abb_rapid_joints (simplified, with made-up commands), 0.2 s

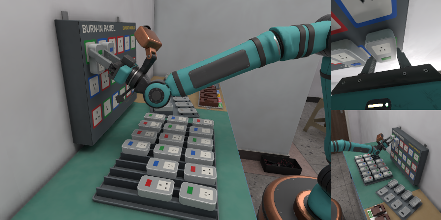R joints 14 19 97 11 -57 -12, 963 -253 347, 78 -35 51, 41 91 -1, 53. Camera 927 427 437, -25 -89 -39, -97 25 4
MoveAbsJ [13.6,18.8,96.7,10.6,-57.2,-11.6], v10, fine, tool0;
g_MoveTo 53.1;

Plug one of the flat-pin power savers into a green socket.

MoveAbsJ [13.4,18.4,96.7,11.2,-56.1,-12.2], v20, fine, tool0;
g_MoveTo 47.6;
